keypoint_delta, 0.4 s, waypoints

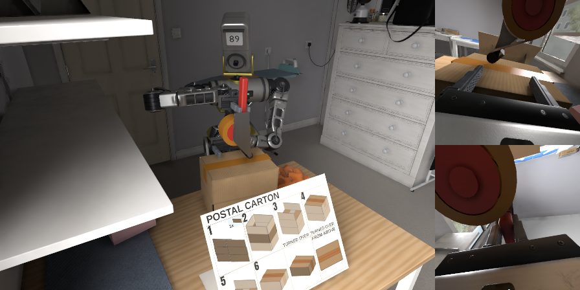R 85 325 942, 31 0 -95, 95 4 31, 22. L 49 530 1012, 30 -1 -95, -95 0 -30, 100. Base. Camera 1495, -1 44 90, 100 2 0

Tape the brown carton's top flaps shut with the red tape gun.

R403502469521503506480498493 L501507499506504501497503499 B500500500
